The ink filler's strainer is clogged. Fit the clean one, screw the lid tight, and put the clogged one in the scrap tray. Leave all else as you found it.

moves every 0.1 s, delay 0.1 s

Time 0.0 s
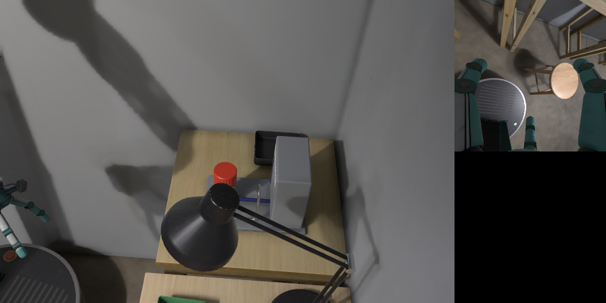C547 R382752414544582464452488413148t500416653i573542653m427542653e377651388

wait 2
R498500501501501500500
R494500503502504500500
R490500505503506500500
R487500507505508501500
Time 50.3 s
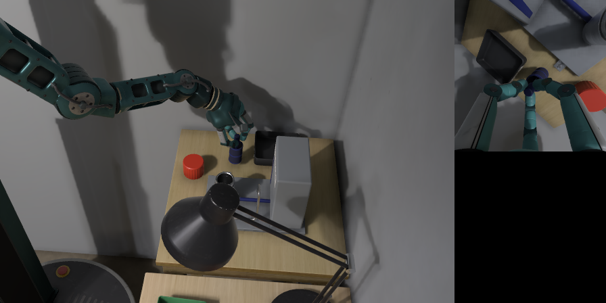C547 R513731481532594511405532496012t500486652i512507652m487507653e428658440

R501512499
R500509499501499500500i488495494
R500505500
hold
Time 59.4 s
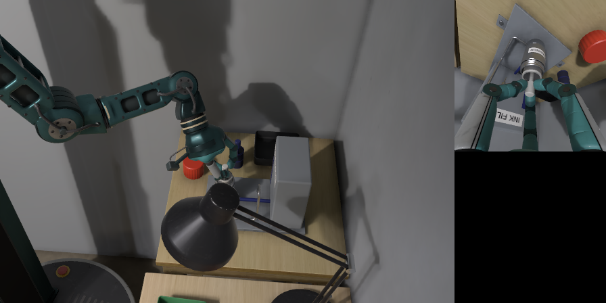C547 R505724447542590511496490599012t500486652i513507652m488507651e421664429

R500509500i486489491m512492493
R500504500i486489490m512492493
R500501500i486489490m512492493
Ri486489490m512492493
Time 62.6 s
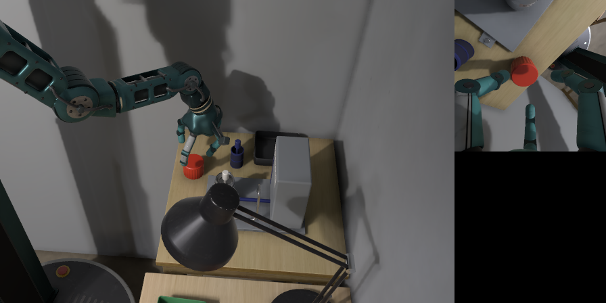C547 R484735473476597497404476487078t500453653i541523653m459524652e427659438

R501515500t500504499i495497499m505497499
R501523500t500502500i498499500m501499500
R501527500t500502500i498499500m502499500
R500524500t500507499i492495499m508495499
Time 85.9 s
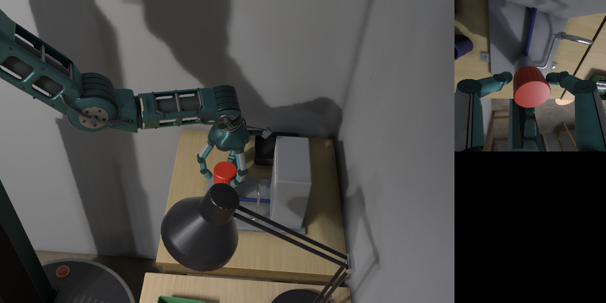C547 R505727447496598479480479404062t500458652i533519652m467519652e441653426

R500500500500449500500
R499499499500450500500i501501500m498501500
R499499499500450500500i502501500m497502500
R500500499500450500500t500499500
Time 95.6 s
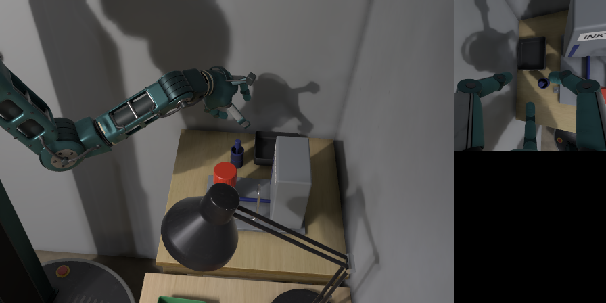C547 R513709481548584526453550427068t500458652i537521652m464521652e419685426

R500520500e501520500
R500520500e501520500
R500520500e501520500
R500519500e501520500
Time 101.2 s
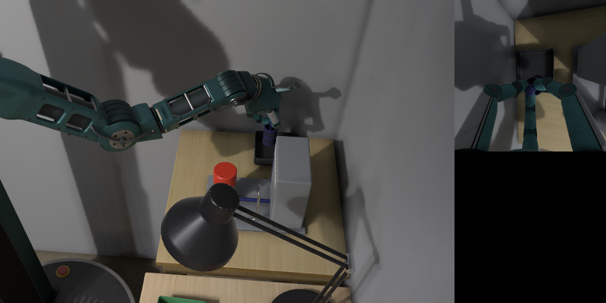C547 R537723490536591519446537425012t500488652i513507652m487507652e446680439

hold
hold
Rt500510495m516492491
R500501500m516493491
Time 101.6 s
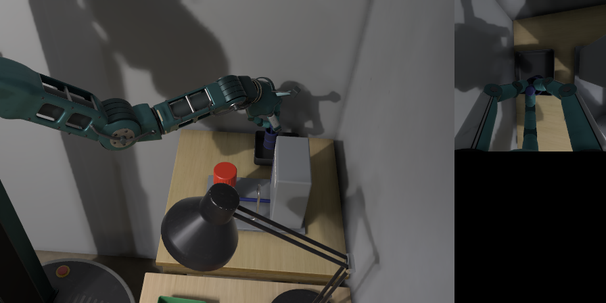C547 R537725490537591519446538425012t500488652i513507652m487507652e446680439

R501507501501500499500m516493491
R502514502m516493491
R502520501m516493491
R502521501m516493491
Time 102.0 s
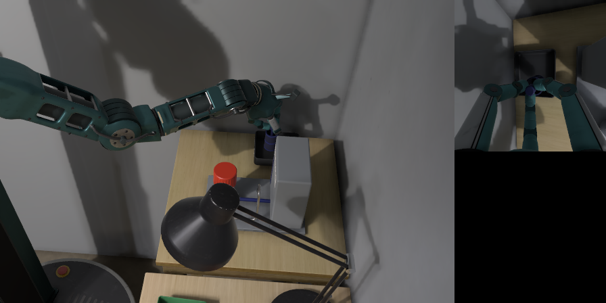C547 R538729491538590520446539425012t500488652i513507652m487507652e447679439

R501517500m516493491
R500509499m516493491
R499503499m516493491
Rm516493491
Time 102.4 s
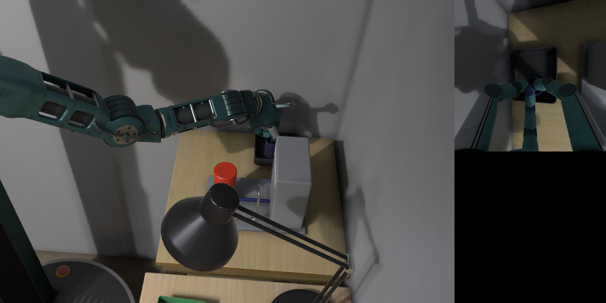C547 R539735491538590520446539425012t500487652i513507652m487507652e448678439

Rm516493491
Rm516493491
Rt500508496i488494493m512495493
R500501500500499500500t500503499i496498498m504498498
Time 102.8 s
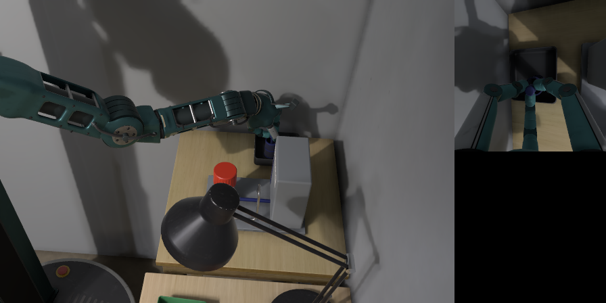C547 R538735491538590520446539425012t500487652i513507652m487507652e448678439

Rt500499500i501500500m499500500
Rt500499500m499501500
Rt500498500i501501500m499501500
R500501500500499500500t500498500i502501500m498501500
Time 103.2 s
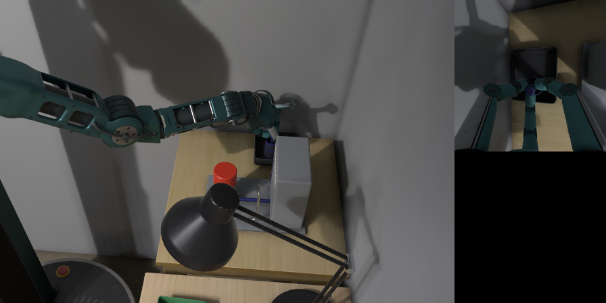C547 R538735491538590520447539425015t500486652i514508652m486508652e448678439

R500499500t500493500i505503500m495503500
R501493500t500488500i510506500m490506500
R499486500500500499500t500484500i514508500m487508500
R491480497502500495500t500483500i515509500m486508500
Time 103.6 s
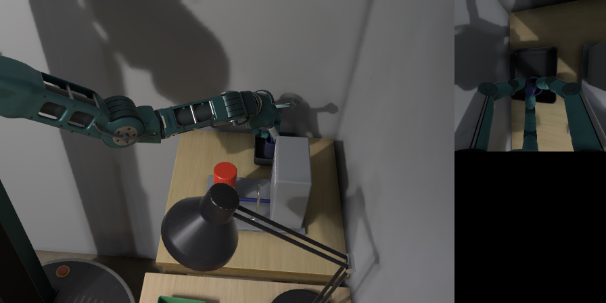C547 R538733491538590521448539424032t500476652i521512652m479512652e447679439

R481477493505499491500t500489500i510506500
R470477487506500489500
R462477482506501489500
R460478479504502494500
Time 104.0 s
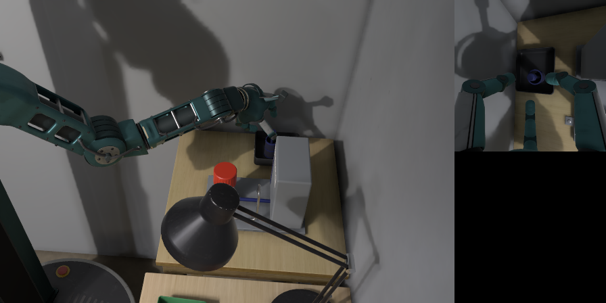C547 R529723487549583526454551427059t500462652i533519652m468519652e429694431

R464478479500502501500
R474482484498501505500
R484489490498500505500
R493495495
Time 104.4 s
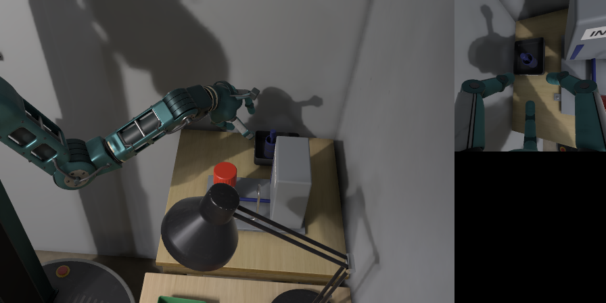C547 R515715479550583526452551429060t500462652i534519652m467519652e421699427

R498498498
hold
hold
R500500500
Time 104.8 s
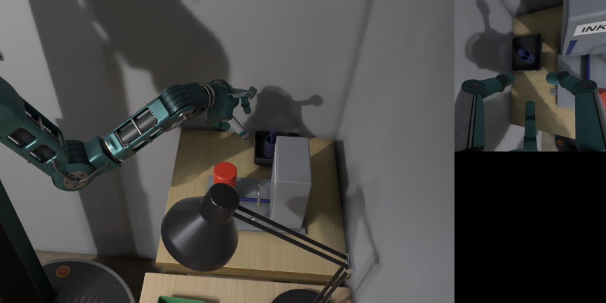C547 R514714478548584526452550428060t500462652i534519652m467519652e421699427

hold
hold
hold
hold
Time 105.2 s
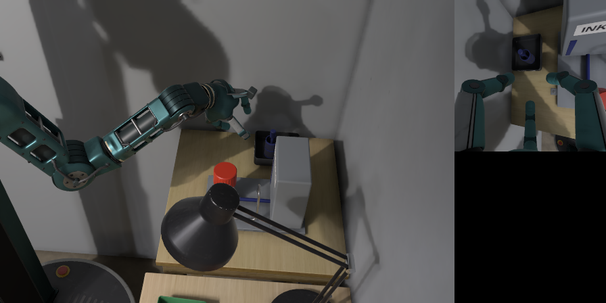C547 R514714478548584526452550428060t500462652i534519652m467519652e421699427

hold
hold
hold
hold
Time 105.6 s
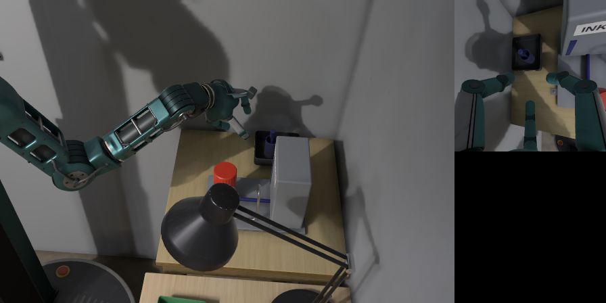C547 R514714478548584526452550428060t500462652i534519652m467519652e421699427

done
